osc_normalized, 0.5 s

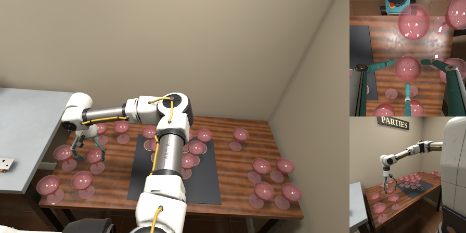R 524 92 873, 0 0 -100, 50 86 0, 87, tips 0 -50 199, 43 25 200, -43 25 200. Base. Camera -76 -215 1733, 71 -4 -70, 1 -100 7

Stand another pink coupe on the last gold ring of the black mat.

[-0.003, -0.002, -0.045, 0.000, 0.000, 0.000, 0.00, 0.000, 0.000, 0.000, 0.000, 0.000, 0.000, 0.000, 0.000, 0.000, 0.000, 0.000, 0.000]
